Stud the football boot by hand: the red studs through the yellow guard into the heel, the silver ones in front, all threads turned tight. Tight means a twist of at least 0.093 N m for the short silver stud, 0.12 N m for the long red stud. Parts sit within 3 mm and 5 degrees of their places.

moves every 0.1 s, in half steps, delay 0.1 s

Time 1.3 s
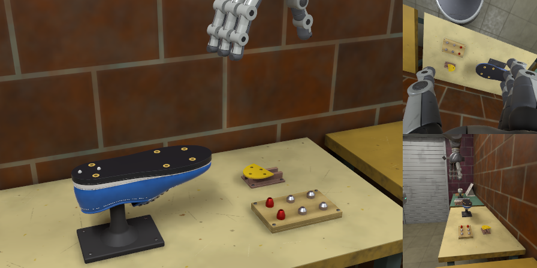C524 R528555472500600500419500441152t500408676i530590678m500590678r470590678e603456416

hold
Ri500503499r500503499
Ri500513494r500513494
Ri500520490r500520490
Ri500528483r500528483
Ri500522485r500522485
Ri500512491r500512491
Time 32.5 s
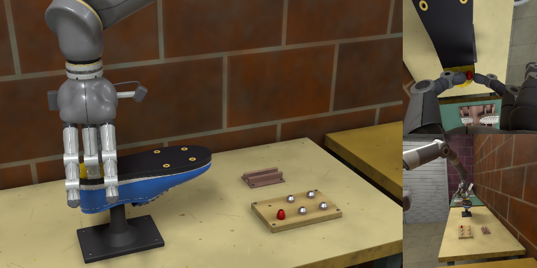C524 R451612460500600500527500404013t500480658i530621660m500517660r470621660e543507452

R499498503500440500500
R498498501500480500500
Ri500501499r500501499
Ri500501499r500501499
R501500502500504500500t500504500i500503498m500496500r500503498
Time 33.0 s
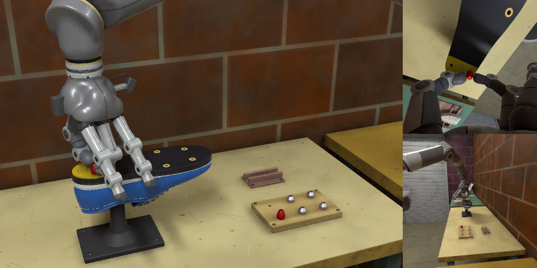C524 R451612460500600500569500427013t500480657i530622659m500517660r470622659e545512460

R500500500500516500500t500505500m500495500
R502500499500534500500m500495500
R501500497500566500500t500500499m500498499e493480475
R501502497500594500500t500503498i500497503m500494496r500497503e485466447
R499502498500604500500t500506496i500493506m500490494r500493506e480464430
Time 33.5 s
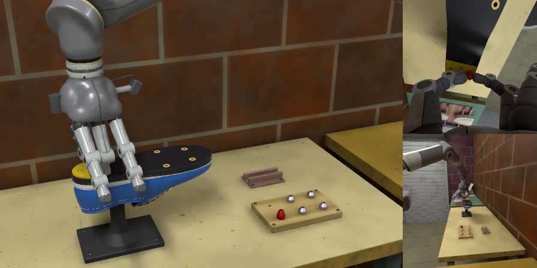C524 R451612461500600500553500415010t500482658i530625657m500515661r470625657e544510457

R500500500500604500500t500507496i500491508m500489494r500491508e482474440
R500500500500604500500t500508496i500492507r500492507
R500500500500602500500i500492506r500492506
R500500500500602500500i500492506m500488494r500492506
R500500500500602500500i500494504r500494504
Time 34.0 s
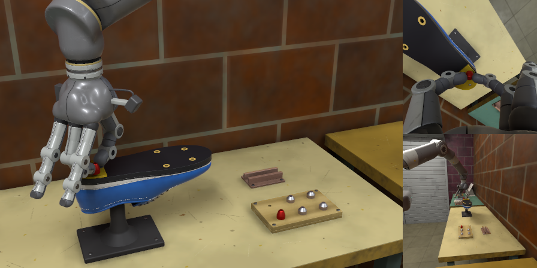C524 R451612461500600500449500414010t500482658i530614666m500515660r470614666e540504444

R500500500500602500500
R500500500500602500500
R500500500500602500500i500497502r500497502
R501500502500602500500i500496502r500496503
R501500502500604500500
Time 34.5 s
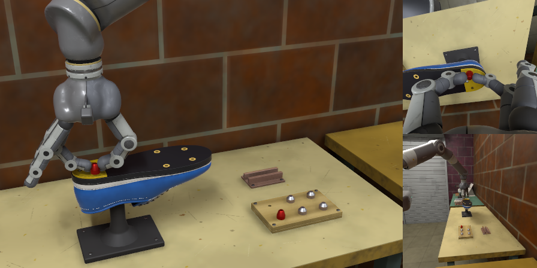C524 R451612461500600500400500495010t500482658i530608670m500515660r470608670e538503438

R501500502500606500500r500499500
R501500502502608499500i500496502r500502498
R500500500502608499500i500495502r500503498
R500500500500608500500i500495502r500497501
R502500499500608500500i500495502
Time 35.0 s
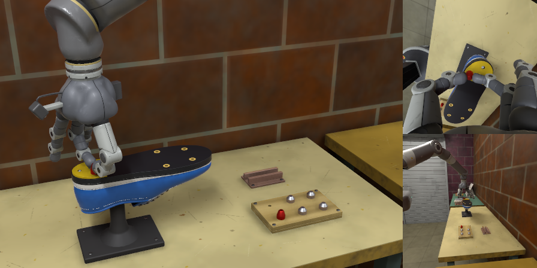C524 R451612461500600500445500583009t500482658i530601674m500515660r470606671e536503431

R500500500500582500500i500495502r500496502
R500500500500538500500r500495502
hold
Rr500495502
Rr500496502
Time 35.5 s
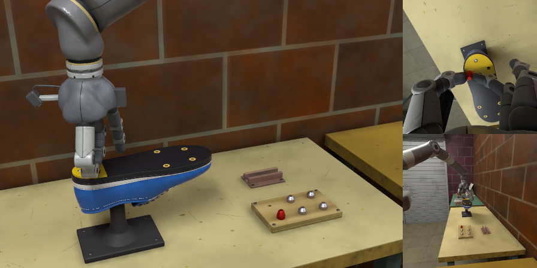C524 R451612461500600499501501600009t500482658i530595676m500515660r470599674e535503427

R500500500500492500500t500504498m500494497r500499501
R500500500500478500500t500499500m500499500r500502499
R500500500500450500500t500498500m500501500
R500500500500418500500t500497500m500503500
R500500500500398500500
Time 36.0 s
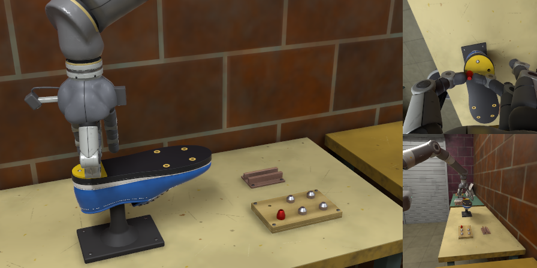C524 R451612461500600500480500598010t500482658i530594676m500515661r470598675e535503428

R500500500500392500500
R500500500500392500500t500500499i500509496r500507496
R500500500500392500500t500501500i500519490r500515491
R500500500500392500500i500520489r500519488
R500500500500394500500i500516489r500517488
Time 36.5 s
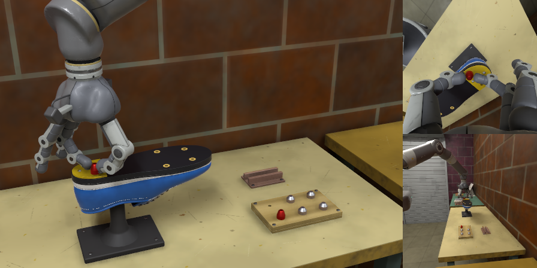C524 R451612461500600500410500545015t500480658i530599674m500518661r470602673e537503435

R502500499500398500500i500511491r500511492
R502500499500398500500i500505496r500507495
R500498500500398500500i500510491r500504497
R500500500500398500500i500509492
R502500499500398500500i500505496
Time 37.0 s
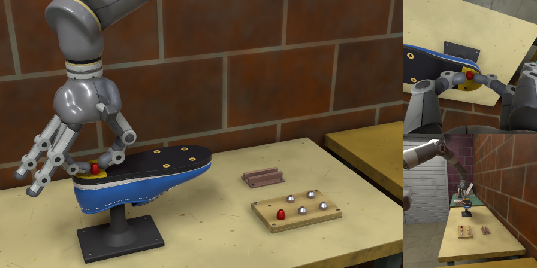C524 R451612461500600500420500440014t500480658i530619662m500518661r470624658e540503442

R502500499500398500500i500505496
R501500502500398500500
R501500502500398500500i500501499r500501499
R502500499500396500500i500501499e507510525
R502500499502394499500i500502498e512524547
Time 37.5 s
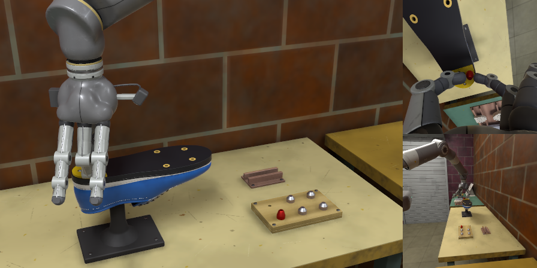C524 R451612461500600500507500400014t500480658i530623658m500518661r470624658e542505448

R500500500500402500500e516536561
R499500503500440500500
R500500500500480500500
hold
hold
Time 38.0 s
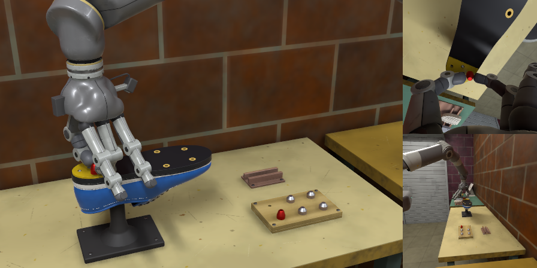C524 R451612461500600500569500427014t500480658i530623659m500518661r470624658e544510457

R502500504500516500500i500502498m500495500e502502504
R501500502500536500500m500494500
R500500500500566500500e491482469
R499500498500594500500t500501499i500502498m500498498r500501499e481466438
R497500499500606500500t500504498i500500499m500495496r500499501e480470435
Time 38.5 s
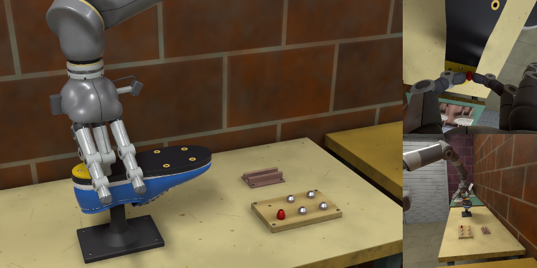C524 R452612461500600500545500411011t500480658i530622659m500514661r470624658e544508455

R496498502500604500500t500506497i500496503m500491494r500495504
R499498503500602500500t500507496i500493505m500489494r500492507
R499498503500602500500t500508496i500494505r500491507
R499498503500604500500i500496503m500488494r500492506
R501498502500604500500i500498501r500492506
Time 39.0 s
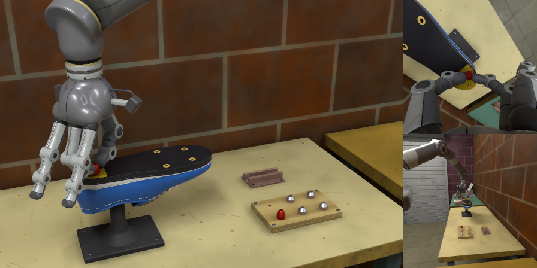C524 R451612460500600500458500409010t500481658i530612667m500514660r470618663e540504443

R501500502500602500500r500492505
R501500502500602500500
R501500502502602499500i500502499r500497502
R501500502502602499500r500496502
R501500502500604500500
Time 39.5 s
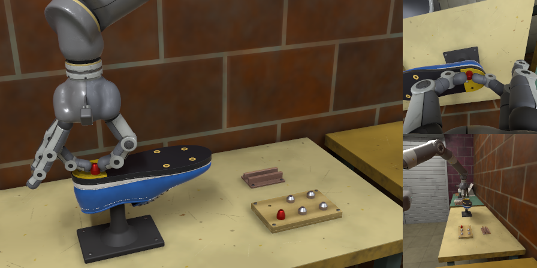C524 R451612461500600500401500486010t500481658i530604673m500514660r470606671e538503437

R503500501500606500500
R503500501500606500500r500496502
R503500501500608500500
R503500501500608500500r500496502
R503500501500608500500
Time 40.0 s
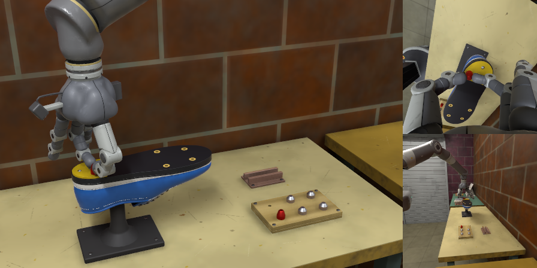C524 R451612461500600500445500583010t500481658i530607671m500514660r470600674e536503430

R502500499500582500500
R502500499500538500500r500498501
hold
hold
R500500500500484500500t500506497m500491496
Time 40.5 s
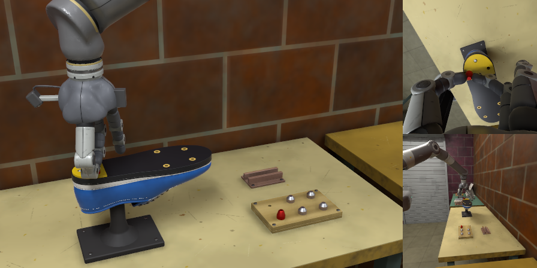C524 R451613461500600500500500600010t500481658i530607671m500514660r470597676e534503426

R500500500500464500500t500502499m500497499
R500500500500432500500t500499500i500501500m500501500r500501500
R500500500500404500500t500498500m500502500
R500500500500394500500t500497500m500502500
R500498500500392500500t500498500i500500501
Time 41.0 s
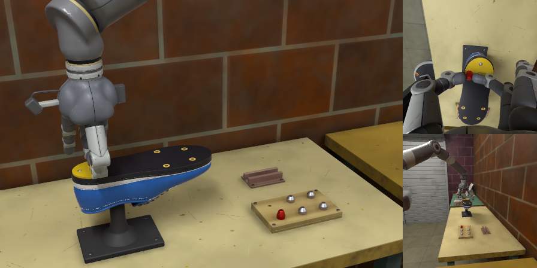C524 R451613461500600500453500588011t500481658i530607671m500515660r470598676e535503429

R500498500500392500500i500498502
R500500500500392500500t500501500i500508494m500501500r500511493
R500500500500394500500r500518489
R500500500500396500500i500510493
R502500499500398500500i500512491r500513491
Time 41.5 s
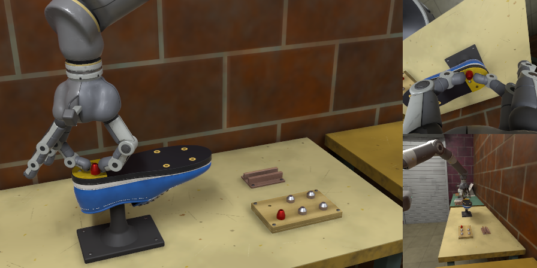C524 R451612461500600500400500505014t500479658i530612667m500517661r470607670e538503437

R502500499500398500500i500509492
R502500499500398500500r500505496
R500500500500398500500i500505496r500506494
R500500500500398500500i500505496
R500500500500398500500r500504496
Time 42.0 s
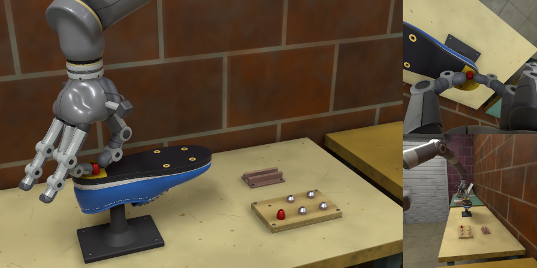C524 R451613461500600500434500425014t500480658i530619662m500517661r470620661e540503443

R502500499500398500500i500503497r500503497
R502500499500396500500r500503497
R502500499502396499500e508512527
R501502502502394499500r500503497e513526549
R501500502500418500500r500503497e514528551
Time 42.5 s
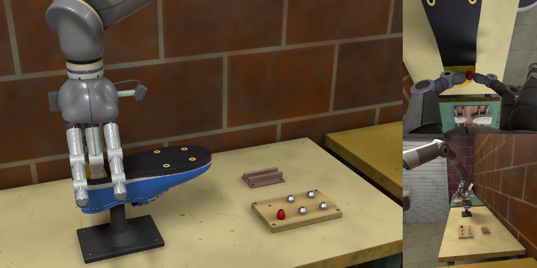C524 R451612460500600500537500407014t500480658i530624657m500517661r470619662e542505450

R499498503498462501500r500503497
Rr500503497
R501500497r500504496
hold
Rr500506495
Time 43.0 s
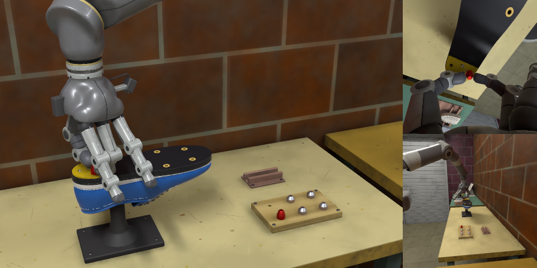C524 R451612460500600500569500427014t500480658i530625657m500517661r470616665e544509456

hold
R500500500500504500500t500505500m500495500r500509492
R500500500500516500500m500494500
R500500500500534500500t500505500
R499500498500566500500t500501499m500497498e490482467
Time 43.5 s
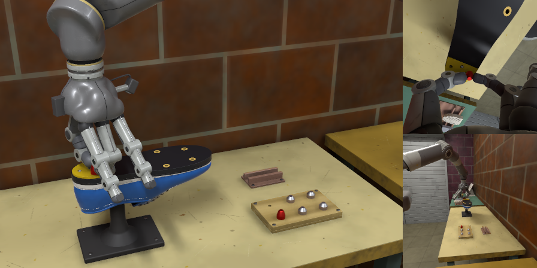C524 R451612461500600500564500423010t500482659i530625657m500515661r470619662e544509456

R499502498500594500500t500504497i500495505m500493495r500502498e480472439
R499500498500604500500t500506495i500493506m500488492r500497502
R497500499500602500500i500493506r500494505
R498500501500602500500t500508495i500492506m500487493r500494505
R498498501500604500500t500508496i500492506r500496503
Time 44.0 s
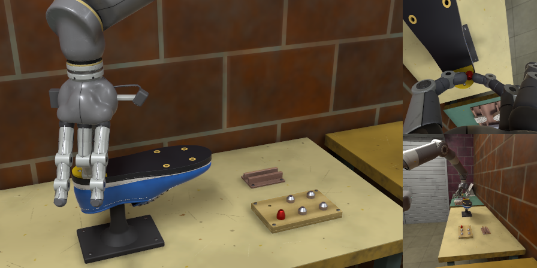C524 R451613461500600500486500401010t500482658i530619662m500515661r470614666e541504446

R498498501500604500500i500492506r500496502
R498498501500602500500i500492505r500497502
R499500503500602500500i500492505r500498501
R499500503500602500500i500493504r500495503
R499498503500602500500i500492504
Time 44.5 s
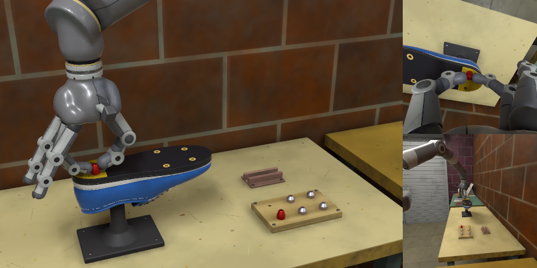C524 R451613461500600500409500458010t500482658i530607670m500515661r470609669e539503440

R501500502500602500500
R501500502500604500500i500494503r500496502
R501500502500606500500i500494503
R501500502500608500500
R501500502500608500500r500497502
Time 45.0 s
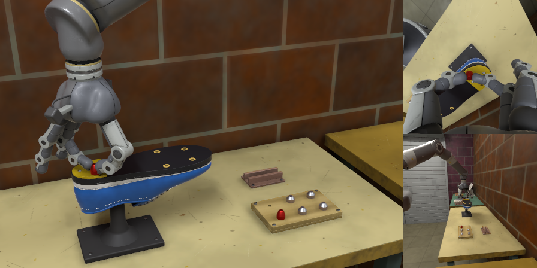C524 R451613461500600500415500553010t500482658i530598675m500515661r470602673e537503434

R503500501500608500500
R503500501500608500500
R502498499502582499500r500500499
R500498500502538499500
Rr500500499
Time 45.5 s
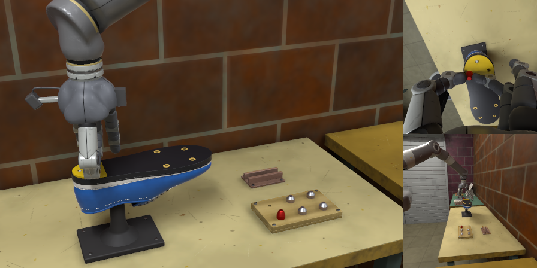C524 R451613461500600500496500600010t500482659i530595676m500515661r470599675e535503426

Rr500496502
hold
hold
hold
hold
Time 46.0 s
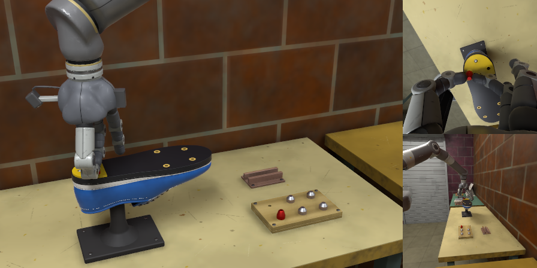C524 R451613461500600500500500600010t500482659i530595676m500515661r470596676e534503426

hold
R500498500500486500500t500504498m500494497
R500498500500464500500t500499500m500499500
R500498500500432500500t500498500m500502500
R500498500500406500500t500497500m500503500
R500500500500394500500
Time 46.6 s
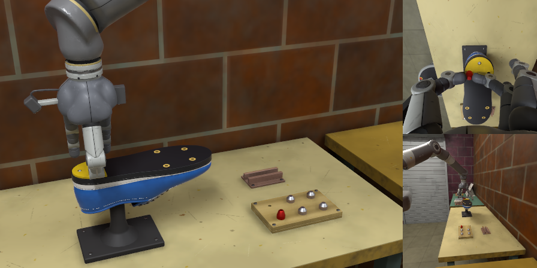C524 R451612461500600500462500593012t500481659i530595677m500515661r470595676e535503428

R502500499499392498500t500499500i500504498m500502500r500504498
R502500499499392498500i500516491r500516491
R500500500500392500500t500501499i500517491m500500499r500520488
R500500500500394500500i500516490r500520487
R500500500500396500500i500515489r500515489
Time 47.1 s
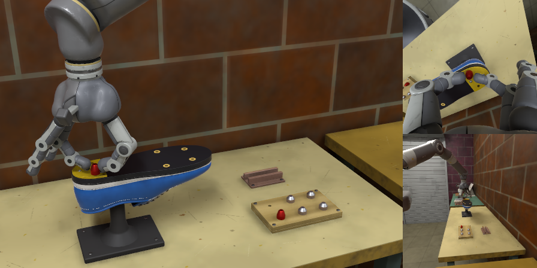C524 R451612461500600500401500515015t500479658i530610669m500517661r470611668e538503436

R500500500500398500500i500512491r500510492
R502500499500398500500i500509493
R502500499499398498500i500505496r500503497
R502500499500398500500
R500500500500398500500
